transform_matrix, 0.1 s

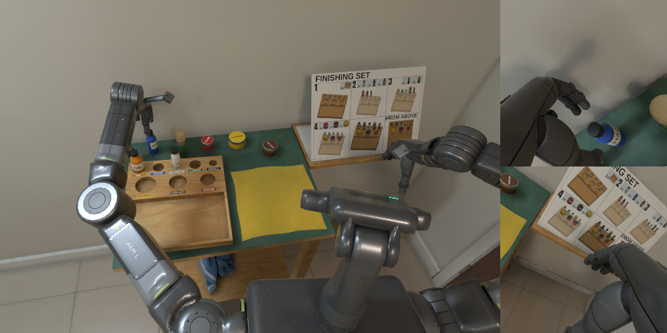R 423 -257 223, 0 0 -100, 100 0 0, 96, tips 15 -12 123, 21 106 124, 4 106 125, -13 107 122, -28 104 102. L 714 431 126, 0 0 -100, -99 -14 0, 55, tips 15 -12 125, 24 -82 126, 7 -82 125, -10 -40 66, -21 -39 60. Base. Camera -89 177 842, 66 -7 -75, -6 -100 5
right matrix: 0.000 1.000 -0.003 0.423 1.000 0.000 0.001 -0.257 0.001 -0.003 -1.000 0.223; gripper: 0.096; thumb: 0.015 -0.012 0.123; index: 0.021 0.106 0.124; middle: 0.004 0.106 0.125; ring: -0.013 0.107 0.122; little: -0.028 0.104 0.102
left matrix: 0.144 -0.990 -0.002 0.714 -0.990 -0.144 -0.001 0.431 0.000 0.002 -1.000 0.126; gripper: 0.055; thumb: 0.015 -0.012 0.125; index: 0.024 -0.082 0.126; middle: 0.007 -0.082 0.125; ring: -0.010 -0.040 0.066; little: -0.021 -0.039 0.060
base: 0.000 0.000 0.000

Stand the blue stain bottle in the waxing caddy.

right matrix: 0.000 1.000 -0.003 0.422 1.000 0.000 0.002 -0.256 0.002 -0.003 -1.000 0.224
left matrix: 0.155 -0.988 0.005 0.717 -0.988 -0.155 0.000 0.434 0.001 -0.005 -1.000 0.127; gripper: 0.056; index: 0.024 -0.081 0.126; ring: -0.010 -0.040 0.065
